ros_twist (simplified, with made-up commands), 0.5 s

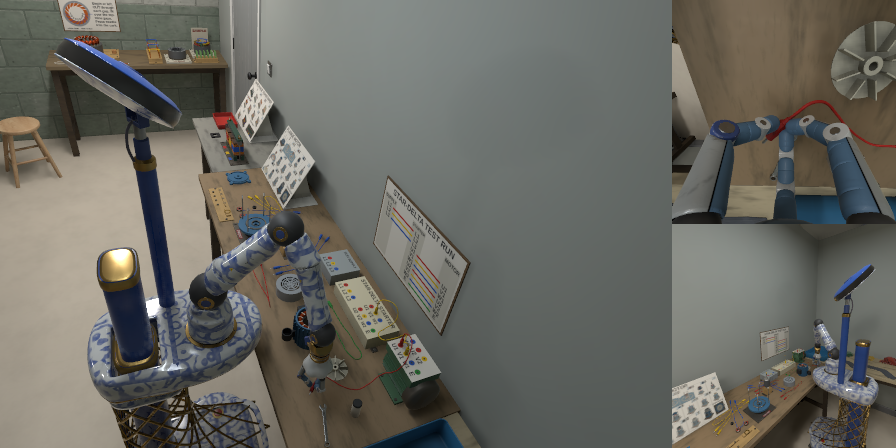R 337 -236 55, -1 0 -100, 88 -47 -1, 5, tips 0 -14 144, 7 7 142, -5 6 141. Base. Camera -45 -969 1302, 37 72 -59, 92 -38 11

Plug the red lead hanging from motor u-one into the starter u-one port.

twist: {linear: {x: 0.023, y: -0.001, z: 0.196}, angular: {x: -0.13, y: 0.00, z: -0.52}}
gripper: {position: 0.002}
thumb: {thumb_x: 0.000, thumb_y: 0.009, thumb_z: -0.007}
index: {index_x: -0.010, index_y: -0.006, index_z: -0.010}
middle: {middle_x: 0.008, middle_y: -0.006, middle_z: -0.011}
cmd_vel: {linear: {x: 0.000, y: 0.000}, angular: {z: 0.000}}
